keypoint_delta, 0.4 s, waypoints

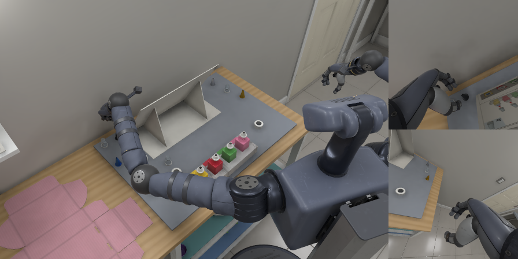R 572 873 1038, 0 100 0, -39 0 92, 41, tips 15 19 124, 24 75 126, 6 75 126, -10 40 66, -21 39 59. L -320 988 949, 6 100 7, 73 0 -68, 32, tips 15 -23 125, 24 -71 125, 6 -70 125, -10 -41 65, -22 -40 59. Base. Camera 1985, 0 74 67, 100 -1 0

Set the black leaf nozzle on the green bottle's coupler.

R500500500502500496499500505t500499500i500500500m500500500r500500499l500500500 L474558502503499505502498505t500499500i500501500r500500500l500500500 B500500500
